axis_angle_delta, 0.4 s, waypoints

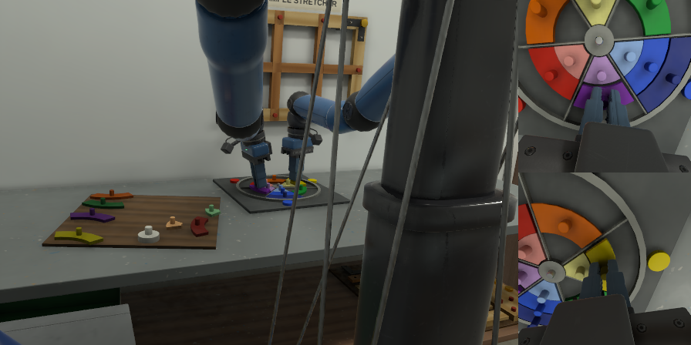R 689 -194 42, 1 0 -100, 39 -92 1, 10. L 643 -59 43, 1 -21 -98, -100 -6 0, 10. Base. Camera -544 402 409, 90 -35 -26, -35 -94 4

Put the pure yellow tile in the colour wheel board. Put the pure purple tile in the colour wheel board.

right position: -0.1 0.2 -0.5; rotation: 0.59 0.59 0.55 0.2; gripper: 0.0
left position: 0.1 -0.2 -0.6; gripper: 0.0
base: 0.0 0.0 0.0
